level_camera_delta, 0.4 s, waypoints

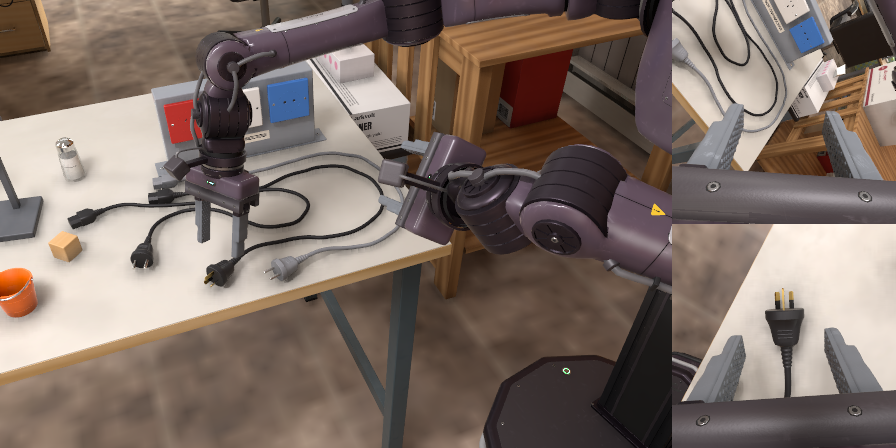R -190 668 746, -11 96 -26, -83 6 55, 62. L 75 459 631, -36 42 84, 39 -74 54, 62. Camera 744, -1 65 76, 100 1 0

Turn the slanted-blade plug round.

R495501500501503500500 L500500501
